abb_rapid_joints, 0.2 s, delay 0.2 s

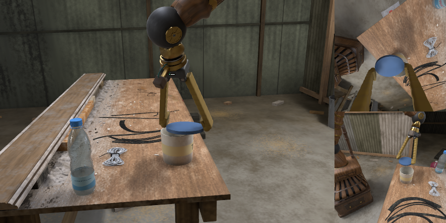R joints -47 32 95 -26 68 128, 670 509 156, 16 -42 -89, 93 36 0, 114. Camera 135 1207 462, 63 -72 -29, -76 -65 -3
MoveAbsJ [-47.0,31.5,94.7,-25.6,68.4,128.4], vmax, fine, tool0;
g_MoveTo 113.8;

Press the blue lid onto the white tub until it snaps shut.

MoveAbsJ [-41.3,32.1,93.9,-24.9,64.8,123.2], vmax, fine, tool0;
g_MoveTo 111.6;
